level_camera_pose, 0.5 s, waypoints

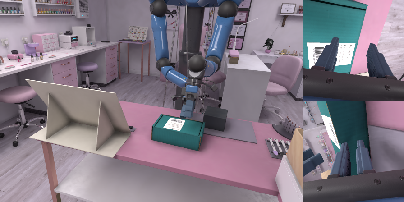R 180 486 964, -31 44 -84, 15 90 41, 16. L 178 403 825, -12 92 -36, -31 -38 -87, 54. Base. Camera 546, 1 39 92, 100 -4 0
R545621491469544416515590541016 L545601456488592464469462413054 B500500500

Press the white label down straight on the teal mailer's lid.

R542625483469544416515590541016 L530605458493598480466478408000
